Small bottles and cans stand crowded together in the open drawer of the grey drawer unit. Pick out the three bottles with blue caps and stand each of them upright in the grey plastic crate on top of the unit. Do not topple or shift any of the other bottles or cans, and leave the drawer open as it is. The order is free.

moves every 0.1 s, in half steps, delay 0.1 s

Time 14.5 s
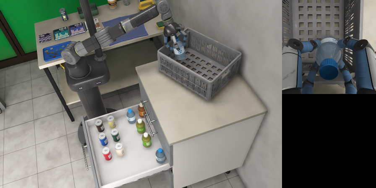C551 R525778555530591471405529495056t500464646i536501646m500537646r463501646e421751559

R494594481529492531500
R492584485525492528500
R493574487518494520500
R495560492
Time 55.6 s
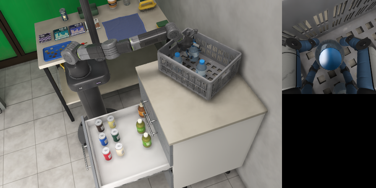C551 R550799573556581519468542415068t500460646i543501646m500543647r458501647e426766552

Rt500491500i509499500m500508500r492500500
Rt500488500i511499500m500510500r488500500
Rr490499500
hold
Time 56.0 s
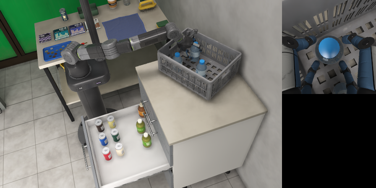C551 R550799573556581519468542415087t500448646i552500647m500552647r448501647e426766552

hold
hold
R502488500500500498500
R502464500501500494500
R504432498503502488500
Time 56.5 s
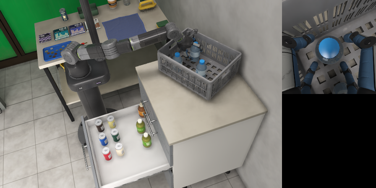C551 R551798573557580519468543415090t500447646i554500646m500553647r446500647e426765552

R504402498506504481500
R504382496508504479500
R502370496508504477500
R502368496508504477500
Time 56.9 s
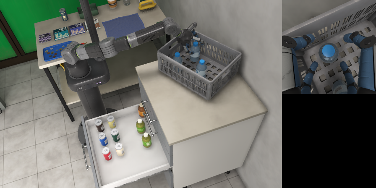C551 R551782573565574521471548417090t500447646i554500646m500553647r446500647e423760551

R502370498506504479500
R502384498506504481500
R502408498505504485500
R502436498503504490500
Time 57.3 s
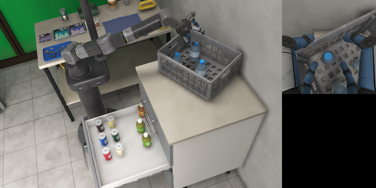C551 R552763572572566521475554420090t500447646i554500646m500553647r446500647e421755553

R502464498501502494500
hold
hold
hold
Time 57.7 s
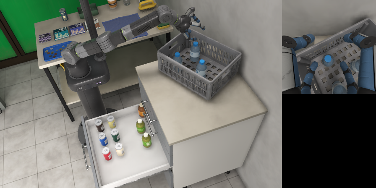C551 R552758572574564521475555420090t500447646i554500646m500553647r446500647e421754555

hold
hold
hold
hold
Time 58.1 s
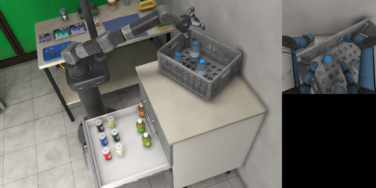C551 R552758572574564521476555420090t500447646i554500646m500553647r446500647e421754554

hold
hold
hold
hold
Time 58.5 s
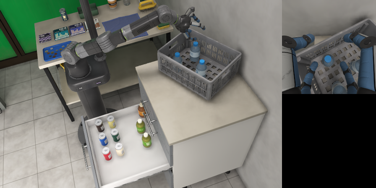C551 R552758572574564521476555420090t500447646i554500646m500553647r446500647e421754554

done
